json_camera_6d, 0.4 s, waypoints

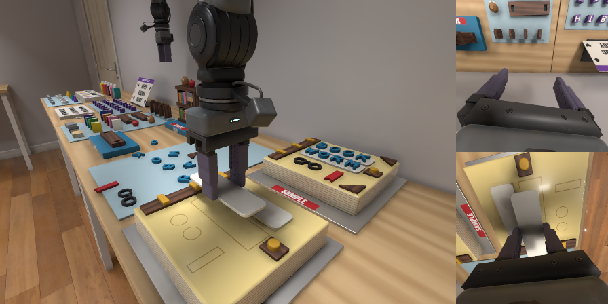R -6 50 367, 1 92 39, -77 25 -58, 45. L -307 -453 1138, 1 92 39, -50 -33 80, 94. Base. Camera 287, -1 -92 -39
{"right": {"position": [-0.006, 0.050, 0.367], "rotation": [0.638, 0.295, -0.712, -0.770, 0.255, -0.585], "gripper": 0.045}, "left": {"position": [-0.307, -0.453, 1.138], "rotation": [-0.868, 0.199, -0.455, -0.496, -0.331, 0.802], "gripper": 0.094}, "base": [0.000, 0.000, 0.000]}

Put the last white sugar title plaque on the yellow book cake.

{"right": {"position": [-0.006, 0.068, 0.349], "rotation": [0.638, 0.288, -0.714, -0.770, 0.253, -0.585], "gripper": 0.043}, "left": {"position": [-0.307, -0.453, 1.138], "rotation": [-0.868, 0.199, -0.455, -0.496, -0.332, 0.802], "gripper": 0.094}, "base": [0.000, 0.000, 0.000]}
